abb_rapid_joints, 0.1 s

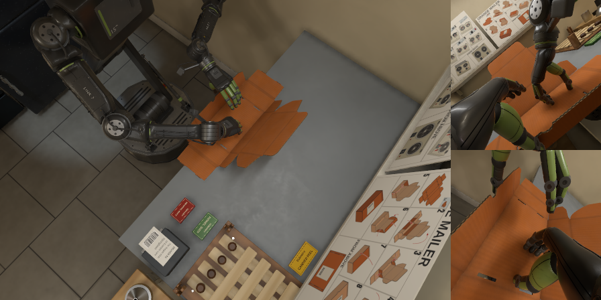R joints 58 14 -65 59 81 -62 -50, 546 -14 819, 1 -5 -100, 15 99 -4, 53, tips 15 14 124, 20 81 125, 3 82 125, -12 81 122, -28 82 109. L joints 28 37 -64 119 -19 -60 69, 478 73 883, 51 -12 -85, -83 20 -53, 96, tips 14 15 122, 21 -103 125, 4 -103 125, -13 -103 122, -28 -102 103. Torso joints 449. Base. Camera 802 -403 1982, -17 27 -95, 80 60 3
T_ROB_R: MoveAbsJ [57.7,14.4,-64.9,59.1,80.8,-61.9,-50.2], vmax, fine, tool0;
T_ROB_R: g_MoveTo 52.8;
T_ROB_R: Set_thumb [14.9,13.7,124.4];
T_ROB_R: Set_index [19.9,81.0,125.1];
T_ROB_R: Set_middle [3.1,81.9,125.1];
T_ROB_R: Set_ring [-12.0,81.1,121.7];
T_ROB_R: Set_little [-27.9,82.4,109.4];
T_ROB_L: MoveAbsJ [28.0,37.2,-63.8,119.0,-19.5,-59.5,68.7], vmax, fine, tool0;
T_ROB_L: g_MoveTo 96.0;
T_ROB_L: Set_thumb [14.1,14.7,121.9];
T_ROB_L: Set_index [21.4,-103.1,124.9];
T_ROB_L: Set_middle [4.4,-103.4,125.1];
T_ROB_L: Set_ring [-12.8,-103.5,121.9];
T_ROB_L: Set_little [-27.9,-101.8,103.5];
Set_torso [448.7];
Set_base [0.0,0.0,0.0];

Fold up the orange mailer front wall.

T_ROB_R: MoveAbsJ [57.5,13.8,-65.7,58.0,80.2,-62.1,-50.3], vmax, fine, tool0;
T_ROB_R: g_MoveTo 56.9;
T_ROB_R: Set_thumb [15.0,13.6,124.4];
T_ROB_R: Set_index [20.3,87.2,125.5];
T_ROB_R: Set_middle [3.1,82.6,126.1];
T_ROB_R: Set_ring [-12.1,80.9,121.6];
T_ROB_L: MoveAbsJ [35.0,34.3,-62.8,111.9,-6.3,-59.6,63.3], vmax, fine, tool0;
T_ROB_L: g_MoveTo 86.1;
T_ROB_L: Set_thumb [16.1,1.7,125.9];
T_ROB_L: Set_index [21.4,-103.2,124.9];
T_ROB_L: Set_middle [4.4,-103.5,125.1];
T_ROB_L: Set_ring [-12.7,-103.6,121.9];
T_ROB_L: Set_little [-27.9,-102.0,103.4];
Set_base [0.0,-0.1,0.0];
